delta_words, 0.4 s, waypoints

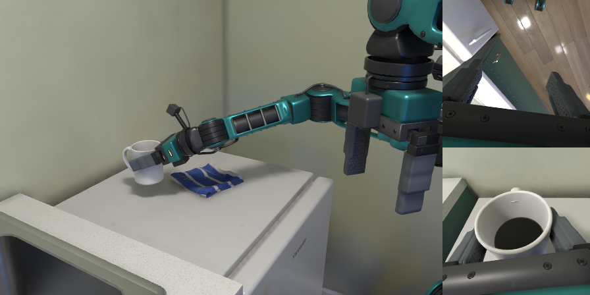R -206 399 920, -88 41 26, 29 0 96, 82. L 193 222 428, 0 100 0, 28 0 -96, 94. Camera 511, -1 38 93, 100 1 0

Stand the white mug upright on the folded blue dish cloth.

R right 130 up 4 away 70 cw 5 close 22 L right 1 tipaway 0
